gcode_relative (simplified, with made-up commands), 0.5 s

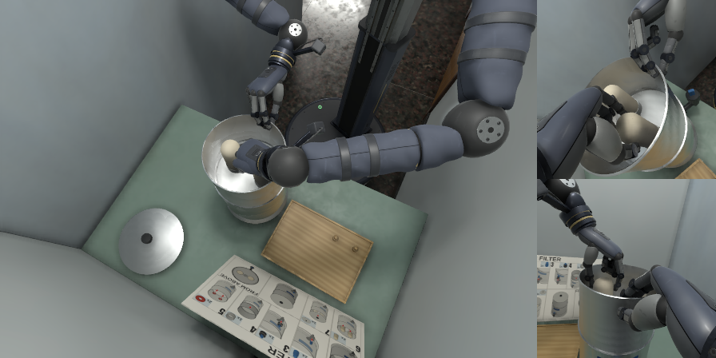R 455 69 302, 46 54 -70, 87 -12 48, 0, tips 15 39 124, 23 54 125, 5 52 126, -10 43 56, -22 42 51. L 543 135 288, 0 -1 -100, -11 99 -1, 28, tips 13 -17 124, 14 -75 125, 7 -45 62, -10 -43 56, -22 -42 51. Base. Camera 690 396 995, -18 -30 -94, -75 66 -6

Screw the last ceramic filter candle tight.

T2 G91 G1 X0.6 Y0.0 Z0.1 A0.2 B-0.2 C2.4 S32.3
T2 M100 (thumb) -3.0 23.9 3.8
T2 M100 (index) -3.7 -26.5 5.1
